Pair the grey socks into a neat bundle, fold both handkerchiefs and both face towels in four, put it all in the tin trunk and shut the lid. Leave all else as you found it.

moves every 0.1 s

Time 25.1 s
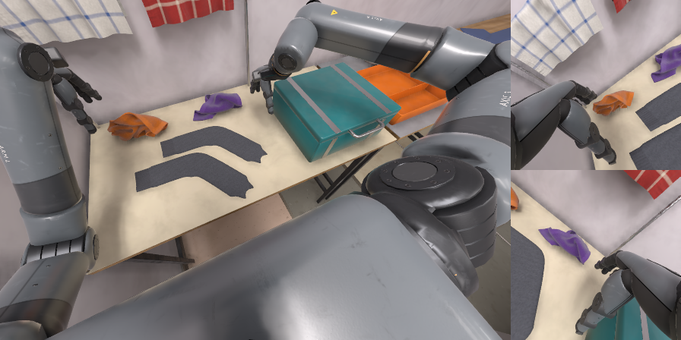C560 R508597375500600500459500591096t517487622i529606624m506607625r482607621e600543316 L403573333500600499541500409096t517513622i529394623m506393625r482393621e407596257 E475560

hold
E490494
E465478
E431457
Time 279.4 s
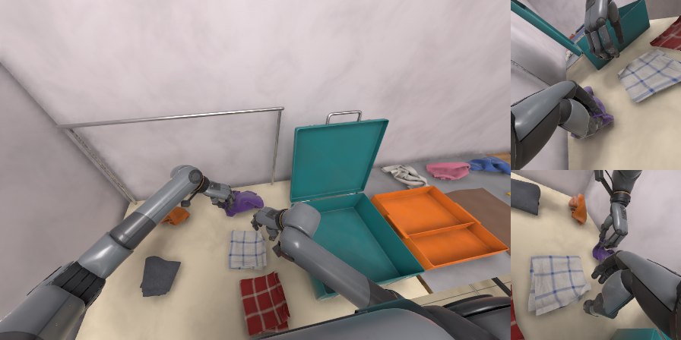C545 R510648320500600500429500570045t516516623i526577624m506578625r485578621e594616246 L470654350505600500401505486000t517458621i524443624m506441624r487446621e409603268 E490545

L505472502502489494500
L505466502503487493500
L505467502503487493500
L505467503503488493500
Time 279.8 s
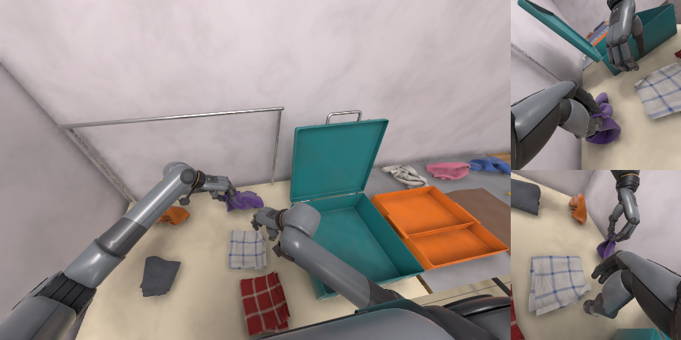C545 R510648320500600499429500570045t516516623i526577624m506578625r485578621e594616246 L472641351514599506406515469000t517458621i524443624m506441624r487446621e405604263 E490545

L506467503502488492500
L506467503502487492500
L506467502503487493500
L505467501504489494500
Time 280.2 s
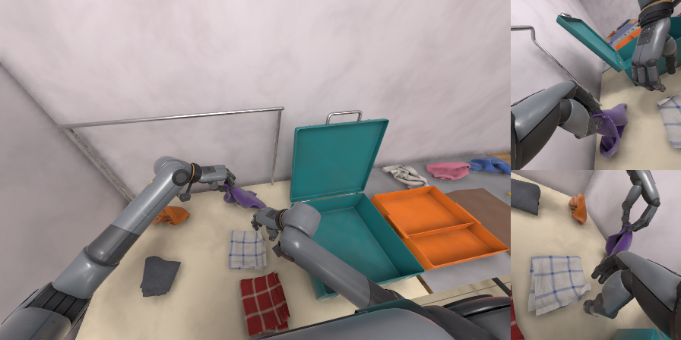C545 R510648320500600499429500570045t516516623i526577624m506578625r485578621e594616246 L475628352522597512414525455000t517458621i524443624m506441624r487446621e404606259 E490545

L504467500504490494500
L503466500504491495500
L503466499504491495500
L503465499504491495500
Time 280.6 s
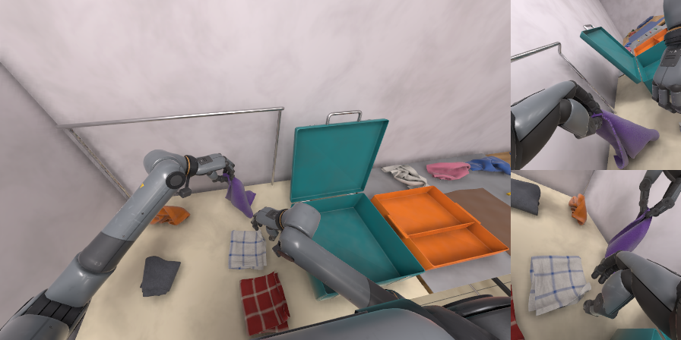C545 R510648320500600499429500570045t516516623i526577624m506578625r485578621e594616246 L477612353528593523426536443000t516458621i524443624m506441624r487446621e404607257 E490545

L503466499504491495500
L503466500504491495500
L503466500505491495500
L503466499505491495500
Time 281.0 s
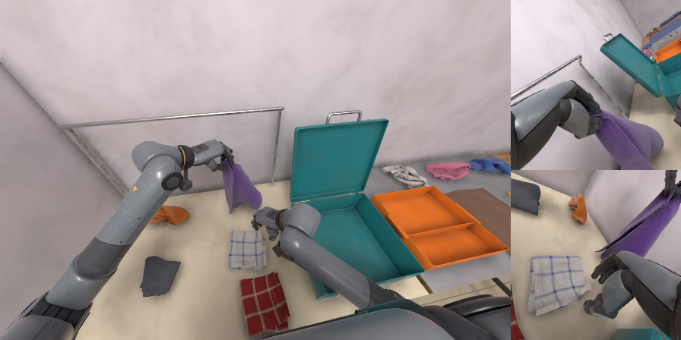C545 R510648320500600499429500570045t516516623i526577624m506578625r485578621e594616246 L478597353531589532437545437000t516458621i524443624m506440624r487446621e406608257 E490545

L503469499504491495500
L502480499m500506498
L501493500501498499500
hold
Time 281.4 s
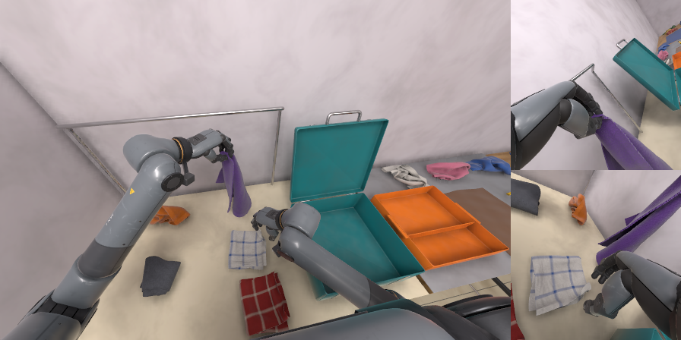C545 R510648320500600500429500570045t516516623i526577624m506578625r485578621e593616246 L479588353532587538445550433000t516458621i524443624m506441625r487446621e408609258 E490545

hold
hold
hold
hold
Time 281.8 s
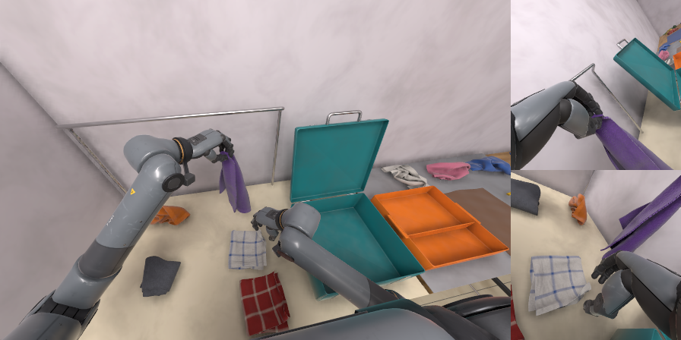C545 R510648320500600500429500570045t516516623i526577624m506578625r485578621e593616246 L479588353532587539445550433000t516458621i524443624m506441625r487446621e408609258 E490545

hold
hold
hold
hold
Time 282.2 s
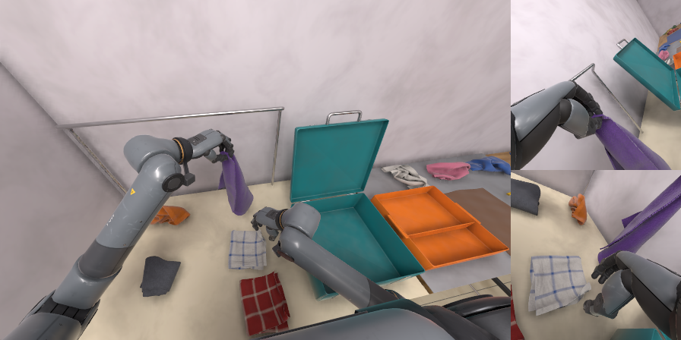C545 R510648320500600499429500570045t516516623i526577624m506578625r485578621e594616246 L479588353532587538445550433000t516458621i524443624m506441625r487446621e408609258 E490545

hold
hold
hold
hold
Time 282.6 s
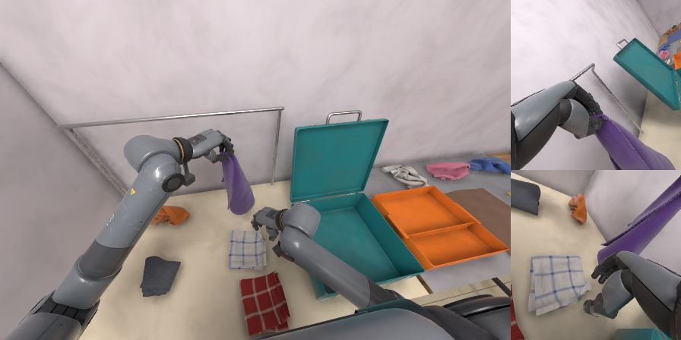C545 R510648320500600500429500570045t516516623i526577624m506578625r485578621e594616246 L479588353532587538445550433000t516458621i524443624m506441625r487446621e408609258 E490545

Li499509497
hold
hold
hold
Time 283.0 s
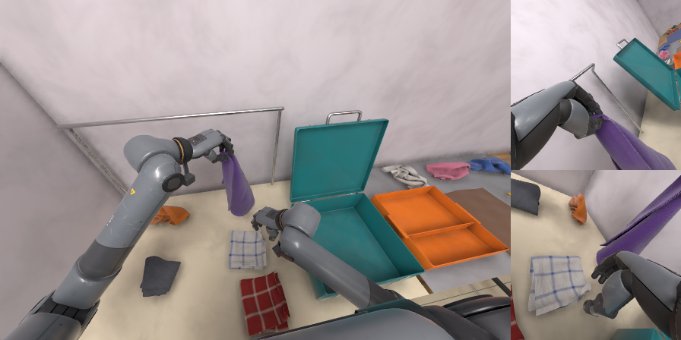C545 R510648320500600500429500570045t516516623i526577624m506578625r485578621e594616246 L479588353532587538445550433000t516458621i524443624m506441625r487446621e408609258 E490545

Lt503489496
Lr500501500
hold
hold
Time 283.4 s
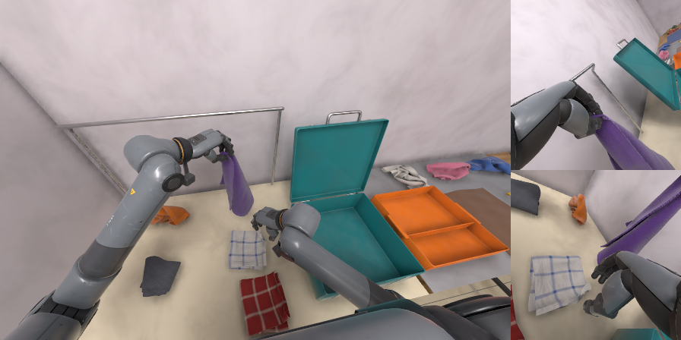C545 R510648320500600500429500570045t516516623i526577624m506578625r485578621e594616246 L479588353532587538445550433000t516458621i524443624m506441625r487447621e408609258 E490545

hold
hold
hold
hold
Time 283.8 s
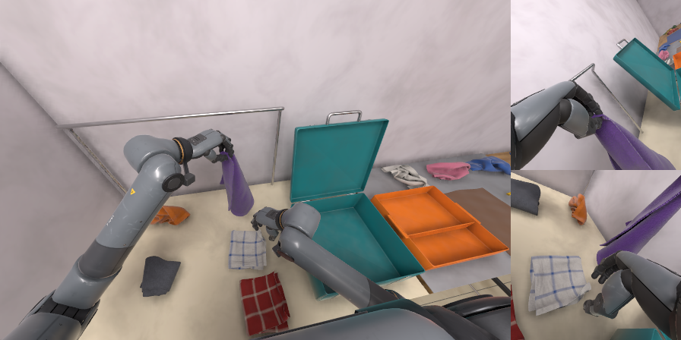C545 R510648320500600500429500570045t516516623i526577624m506578625r485578621e594616246 L479588353532587538445550433000t516458621i524443624m506441625r487447621e408609258 E490545

hold
hold
hold
hold
hold
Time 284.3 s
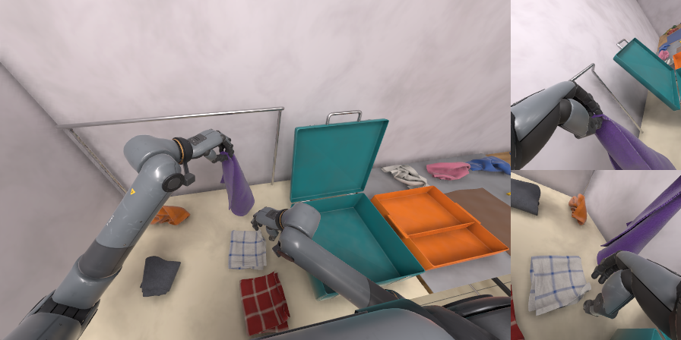C545 R510648320500600500429500570045t516516623i526577624m506578625r485578621e594616246 L479588353532587538445550433000t516458621i524443624m506441625r487447621e408609258 E490545

R499497503499504505500 L501498499500497500500
R499494507498509510500 L501497499500493500500
R499492508497511512500 L502496498501491500500
R498493507497510512500 L502496498501491500500
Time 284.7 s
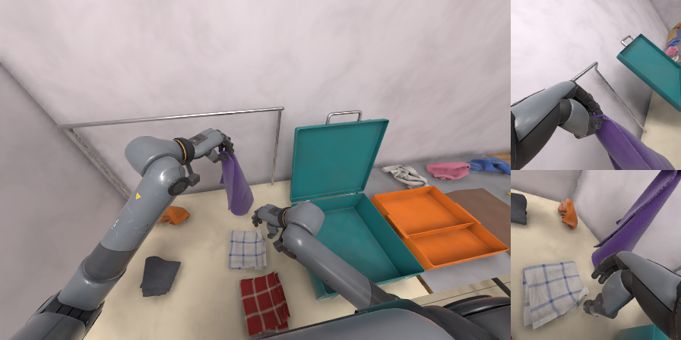C545 R509646321491600498435496576045t516516623i526577624m506578625r485578621e592617243 L479587353529587541449550430000t516458621i524443624m506441625r487447621e410611258 E490545

R498493507497510511500 L502496499501491500500
R498493508497511511500 L502497499500491500500
R498493508497511512500 L501496499500491500500
R497494507497510512500 L502496498501491500500
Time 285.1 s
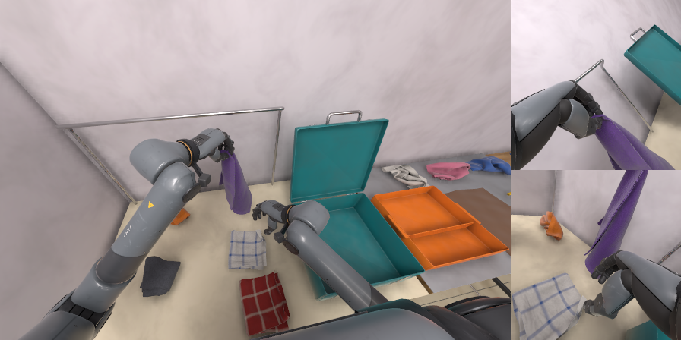C545 R507643325471596496451489587045t516516623i526577624m506578625r485578621e588619238 L480585353523586545460551424000t516458621i524443624m506441625r487447621e414613259 E490545

R498494507497510512500 L502496498501491500500
R498493507497511512500 L502496498501492500500
R498493507497511511500 L502496499501492500500
R497493507497510511500 L502496499500491499500
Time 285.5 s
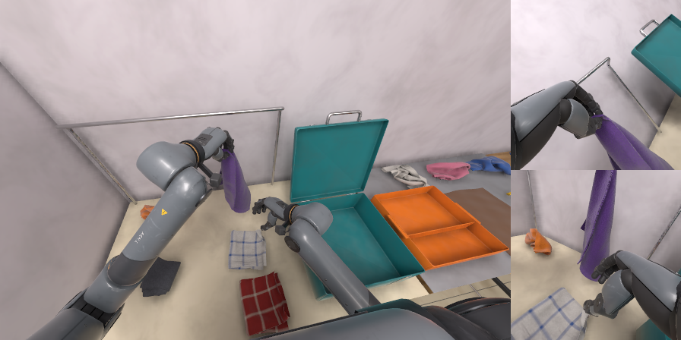C545 R506639328454589497468486594045t516516623i526577624m506578625r485578621e582621233 L480584352517585549470552420000t516458621i524443624m506441625r487447621e418614260 E490545

R498494507497510512500 L501496499500491500500
R498494507497511512500 L502496499501491500500
R498494507497511512500 L502496499501491500500
R497494506497511511500 L502496499500492500500
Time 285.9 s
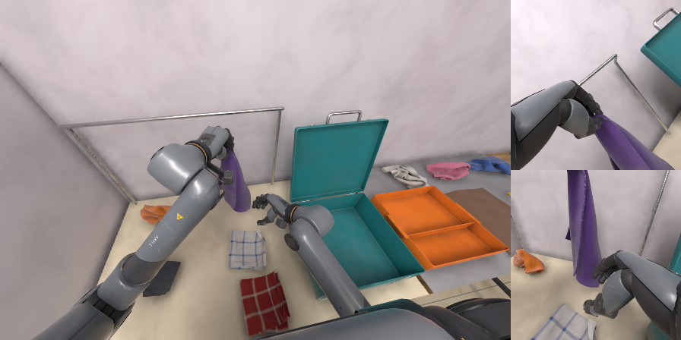C545 R504636332439579502485486598045t516516623i526577624m506578625r485578621e575622228 L481582352511585552482553417000t516458621i524443624m506441625r487447621e423615262 E490545

R497494506497510511500 L501496499500492500500
R497494507497510512500e487501492 L502497499501491500500
R498494507497511512500e493500494 L502496499501491500500
R497494506497511512500e495499495 L502496499500491500500
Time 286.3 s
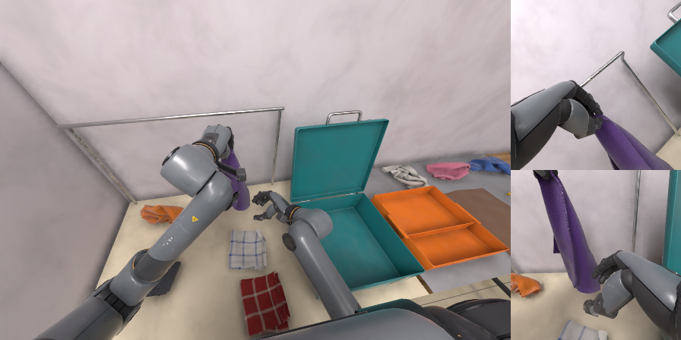C545 R503633335427568509503490599045t516516623i526577624m506578625r485578621e570623224 L481580351504584553493554416000t516458621i524444624m506441625r487447621e427615264 E490545

R497494506497510511500e494499496 L502496499500491500500
R497495506497510511500e492500496 L502496499501491500500
R497495506496511512500e490500495 L502496499501492500500
R497494506497510511500e489500495 L502497499500492500500e504495509
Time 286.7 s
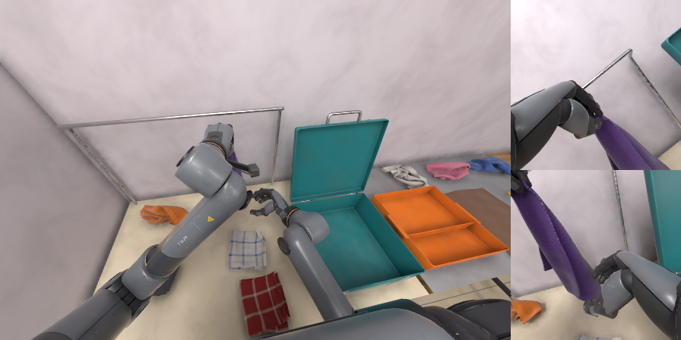C545 R501631338418555518520497598045t516516623i526577624m506578625r485578621e566623222 L482579351497584554504554416000t516458621i524444624m506441625r487447621e431614267 E490545

R498496504499506507500e493500497 L502498499500495500500
R499499501 L500499500
hold
hold
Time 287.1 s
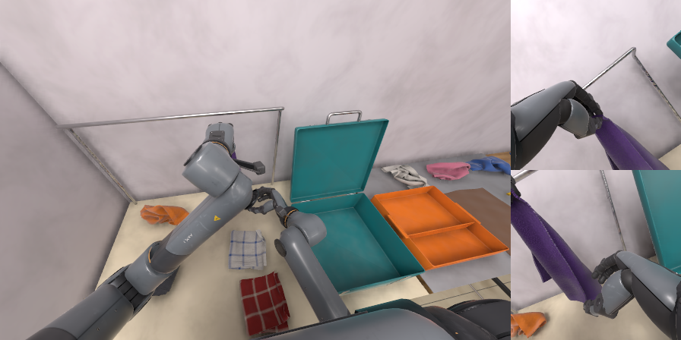C545 R500629339416550522525500597045t516516623i526577624m506578625r485578621e565623222 L482578351495584554507554416000t516458621i524444624m506441625r487447621e431613269 E490545

hold
hold
hold
hold
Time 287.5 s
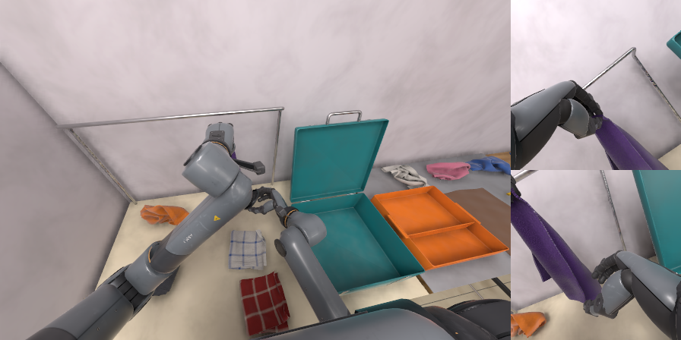C545 R500629339416550522525500597045t516516623i526577624m506578625r485578621e565623222 L482578351495584554507554416000t516458621i524444624m506441625r487447621e431613269 E490545

hold
hold
hold
hold
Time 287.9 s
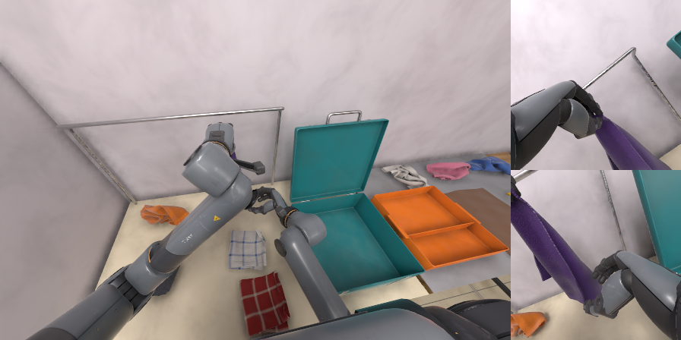C545 R500629339416550522525500597045t516516623i526577624m506578625r485578621e565623222 L482578351495584554507554416000t516458621i524444624m506441625r487447621e431613269 E490545

hold
hold
hold
R494503501t500501500r500498500e501501504
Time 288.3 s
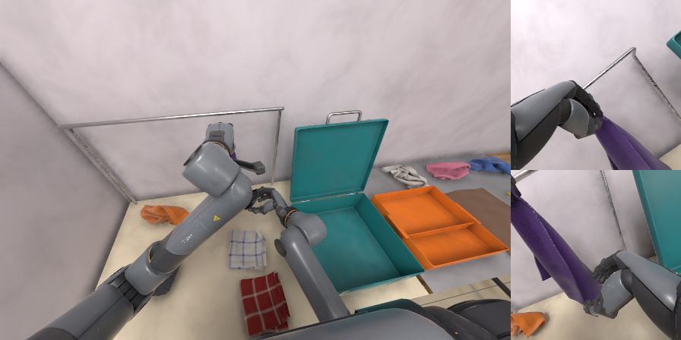C545 R500630339416550522525500597045t516516623i526577624m506578625r485578621e565623222 L482578351495584554507554416000t516458621i524444624m506441625r487447621e431613269 E490545

R487506503t501505500i500498500m500498500r500497500e503502509
R484508504t500502500e503502511
R485508503t500502500r500497500e502502510
R485507503t500506499i500496500m500498499e502503510
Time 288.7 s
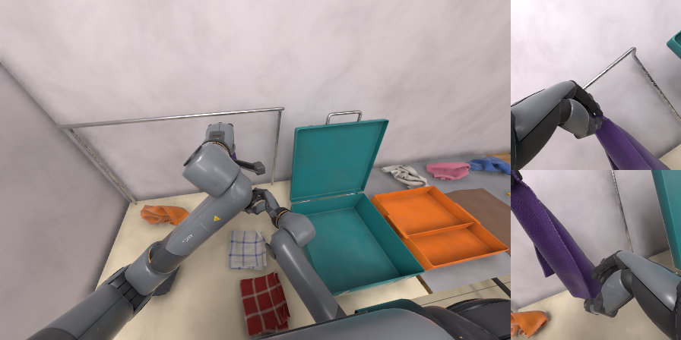C545 R494633340416550522525500597040t517520623i526575624m506576625r485574621e566624225 L482578351495584554507554416000t516458621i524444624m506441625r487447621e431613269 E490545

R486507503t500499500i500501500m500499500e502503510
R491504502t500504500i500498500m500498500e501501507
Rt500498500i500499500
Rt500502500m500499500
Rt500498500m500499500
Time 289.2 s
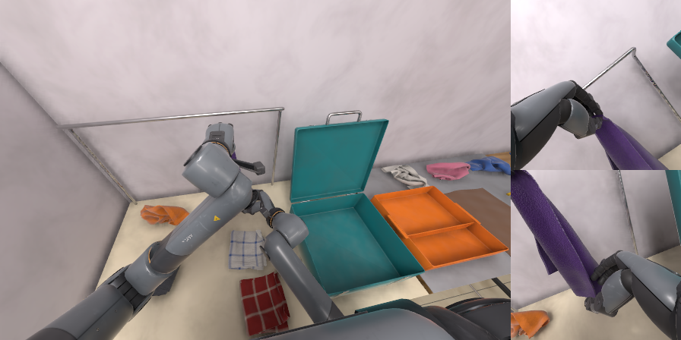C545 R491635341416550522525500597035t517522623i526573624m506574624r485574621e566625228 L482578351495584554507554416000t516458621i524444624m506441625r487447621e431613269 E490545

hold
hold
hold
hold
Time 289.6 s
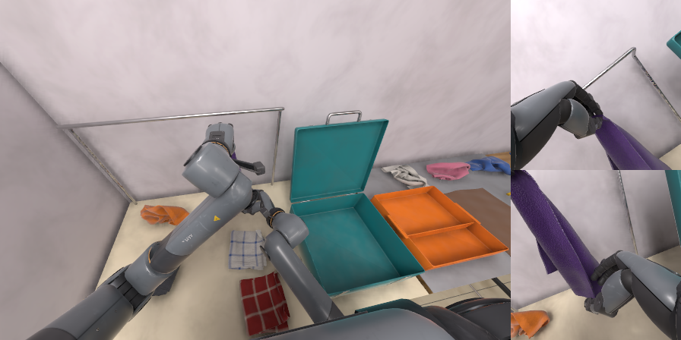C545 R491635341416550522525500597036t517520623i526573624m506573624r485574621e566625228 L482578351495584554507554416000t516458621i524444624m506441625r487447621e431613269 E490545

hold
hold
R499503502
R498507505e504501507
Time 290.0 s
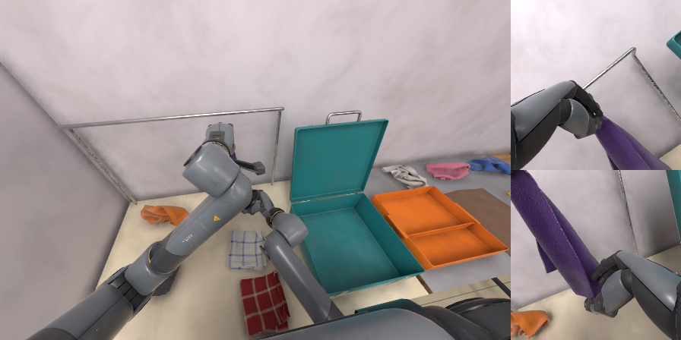C545 R490635342416550522525500597036t517520623i526573624m506573624r485574621e566625229 L482578351495584554507554416000t516458621i524444624m506441625r487447621e431613269 E490545

R498508506e506502510
R498507506e505501509
R494507505e500501508
R490507503e497502508
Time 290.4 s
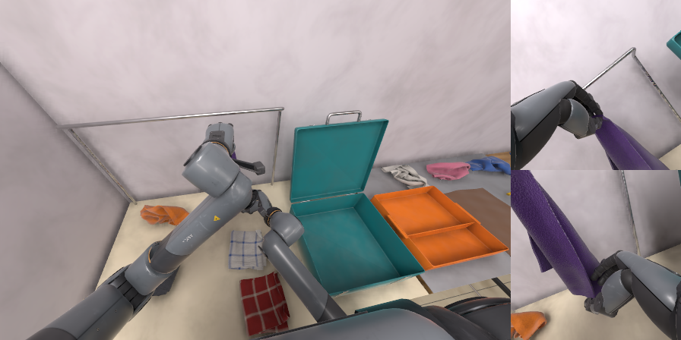C545 R488639344416550522525500597036t517520623i526573624m506573624r485574621e568625233 L482578351495584554507554416000t516458621i524444624m506441625r487447621e431613269 E490545

R488508502e495502507
R488507503e494502507
R488507503e494502507
R489507503e494502506
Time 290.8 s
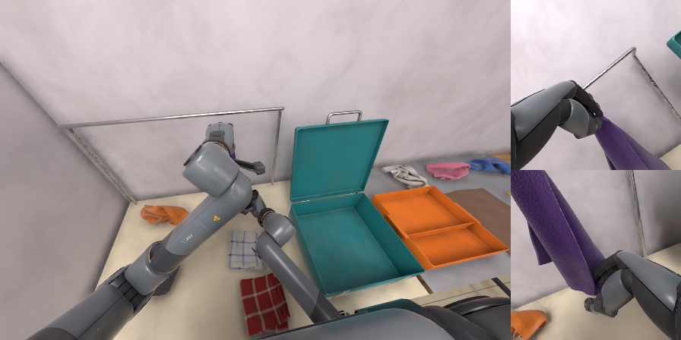C545 R483642345416550522525500597036t517520623i526573624m506573624r485574621e566626236 L482578351495584554507554416000t516458621i524444624m506441625r487447621e431613269 E490545

R493504502e496501504
hold
hold
R500500499
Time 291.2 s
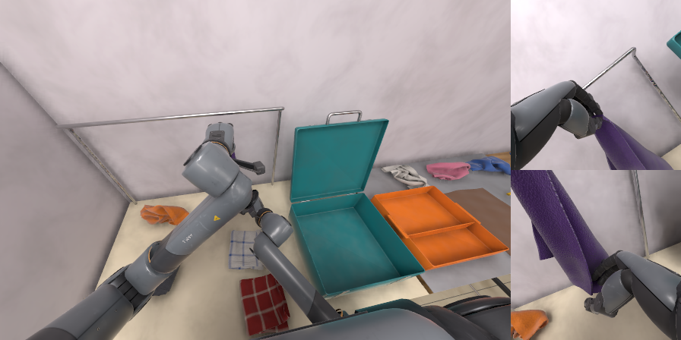C545 R482642346416550522525500597036t517520623i526573624m506573624r485574621e565626237 L482578351495584554507554416000t516458621i524444624m506441625r487447621e431613269 E490545

hold
hold
hold
hold
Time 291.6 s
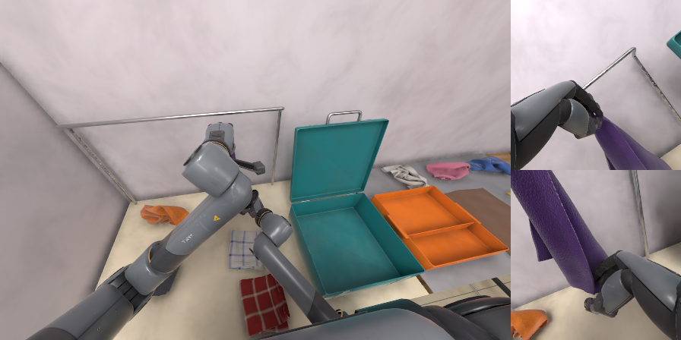C545 R482643346416550522525500597036t517520623i526573624m506573624r485574621e564626236 L482578351495584554507554416000t516458621i524444624m506441625r487447621e431613269 E490545

hold
hold
hold
hold
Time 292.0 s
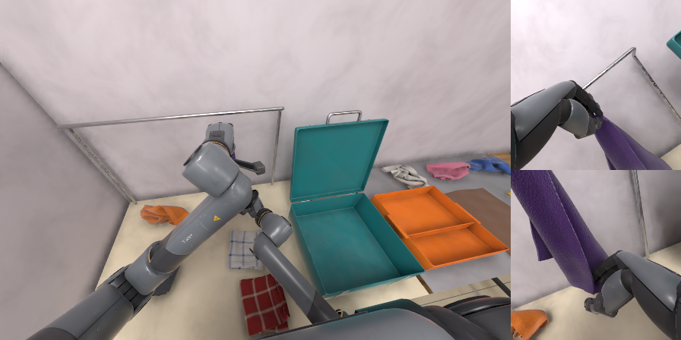C545 R482643346416550522525500597036t517520623i526573624m506573624r485574621e564626236 L482578351495584554507554416000t516458621i524444624m506441625r487447621e431613269 E490545

hold
hold
hold
hold
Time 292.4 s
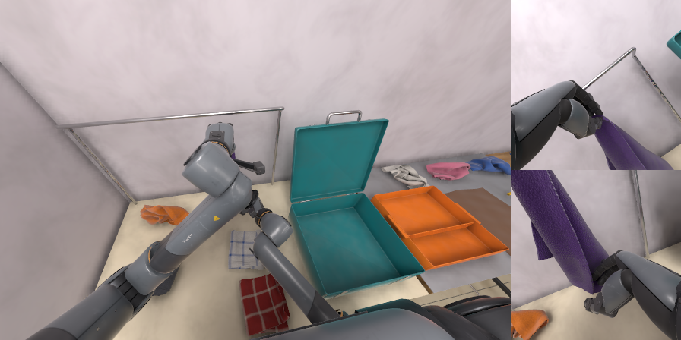C545 R482642346416550522525500597036t517520623i526573624m506573624r485574621e564626236 L482578351495584554507554416000t516458621i524444624m506441625r487447621e431613269 E490545

hold
hold
hold
hold
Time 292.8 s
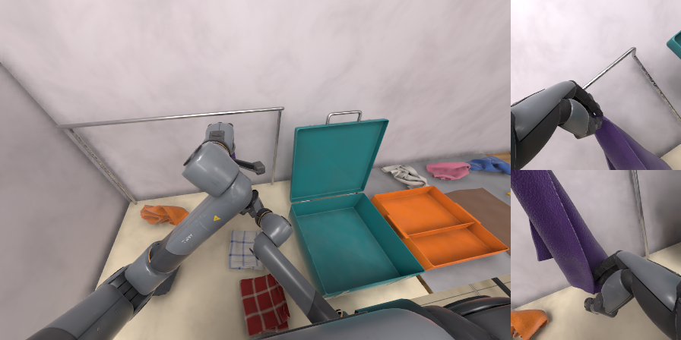C545 R482642346416550522525500597036t517520623i526573624m506573624r485574621e564626236 L482578351495584554507554416000t516458621i524444624m506441625r487447621e431613269 E490545

hold
hold
R497499501m500499500r500498500
R495499502t500501500m500499500r500494500e501500507
R493499502t501507499i500497500m500498500e503500509
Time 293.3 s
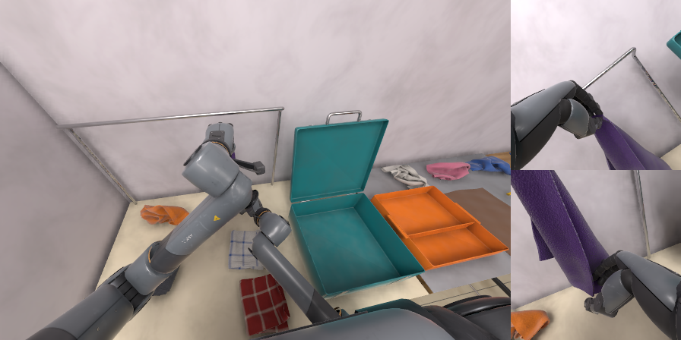C545 R481642346416550522525500597035t517521623i526573624m506572624r485570621e564626238 L482578351495584554507554416000t516458621i524444624m506441625r487447621e431613269 E490545

R493499502t500504500i500496500m500496500e502500509
R493498502t500503500i500496500m500495500r500497500e500501508
R494498502t500502501i500496500m500495500r500495500e500501508
R494498503t500503500i500496500m500495500e500500508
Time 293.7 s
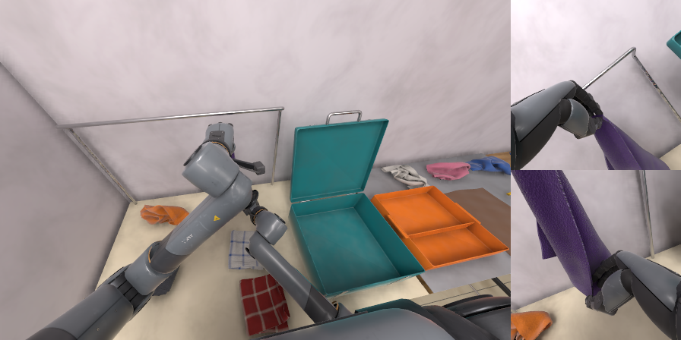C545 R478642347416550522525500597025t517526623i525567624m506566624r486565621e565627241 L482578351495584554507554416000t516458621i524444624m506441625r487447621e431613269 E490545

R494499502t500503500i500496500m500496500e500500508
R496499501t500504500i500496500
Ri500499500r500497500
Rt501511498i500495499m500497499r500496500
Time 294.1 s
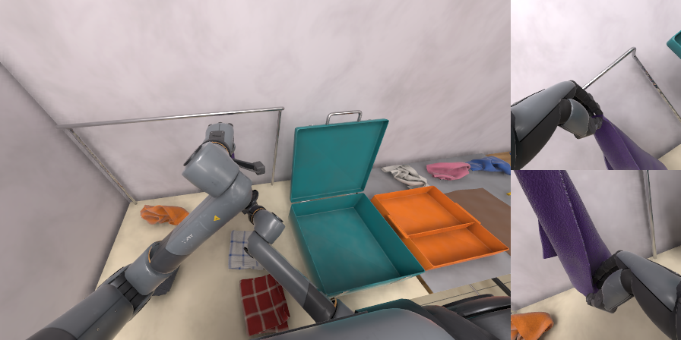C545 R476641348416550522525500597018t517529623i525564624m506563624r486562621e565627243 L482578351495584554507554416000t516458621i524444624m506441625r487447621e431613269 E490545

Rt501516495i499492497m500495498r500496500
Rt501512496i499493498m500495499r500497500
Rt500503499i500497500r500497500
Rt500497501i500500501m500500501
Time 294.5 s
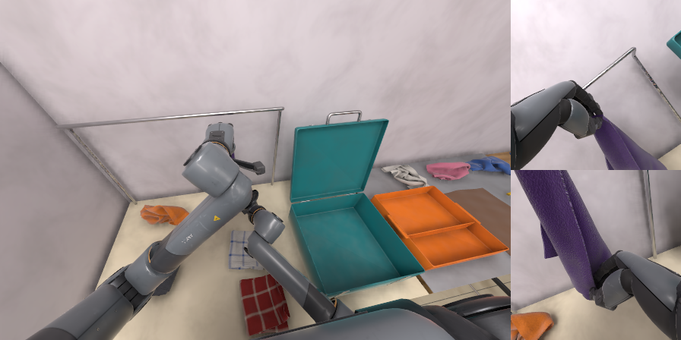C545 R476641348416550522525500597001t518540621i525558623m506558623r487557621e565627243 L482578351495584554507554416000t516458621i524444624m506441625r487447621e431613269 E490545

Rt499496502i500501501r500498500
Rt499496502r500498500
Rt500497501
Rt500498501m500499501r500498500
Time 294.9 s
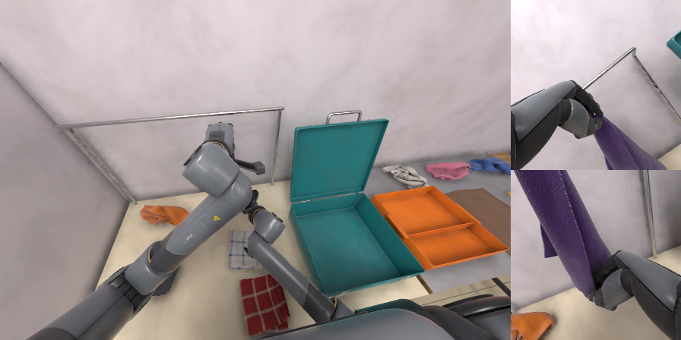C545 R476641348416550522525500597007t517536622i525559624m506559624r487555621e565627243 L482578351495584554507554416000t516458621i524444624m506441625r487447621e431613269 E490545

hold
Rt500498500
Rt500499500r500499500
hold
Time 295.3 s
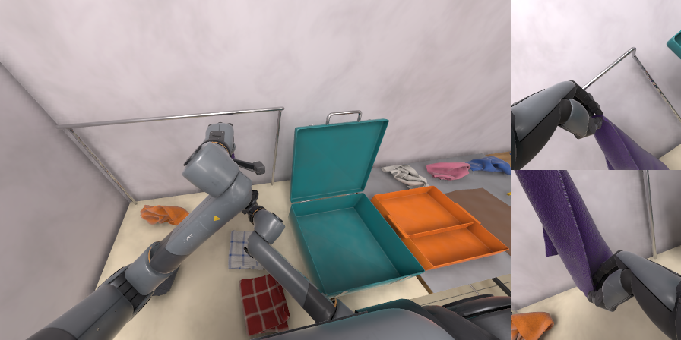C545 R476641348416550522525500597008t517534623i525559624m506558625r487554621e565627243 L482578351495584554507554416000t516458621i524444624m506441625r487447621e431613269 E490545

hold
R494501495e500500501
R488502490i500501501e500500501
R485502488e499500501
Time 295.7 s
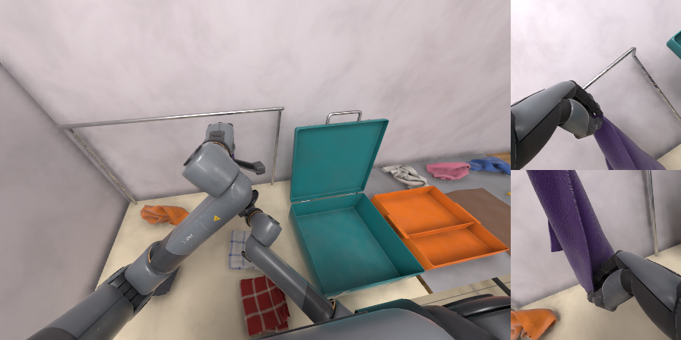C545 R473642345416550522525500597008t517534623i525560625m506558625r487554621e565627243 L482578351495584554507554416000t516458621i524444624m506441625r487447621e431613269 E490545

R486502489e499500501
R492501493e500500501
hold
hold
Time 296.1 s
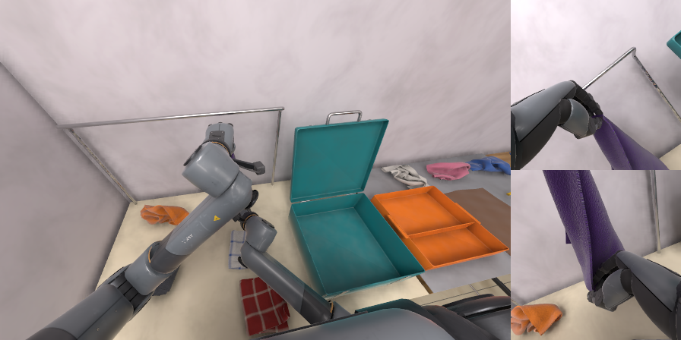C545 R470642342416550522525500597008t517534623i525560625m506558625r487554621e565627243 L482578351495584554507554416000t516458621i524444624m506441625r487447621e431613269 E490545

hold
hold
hold
hold
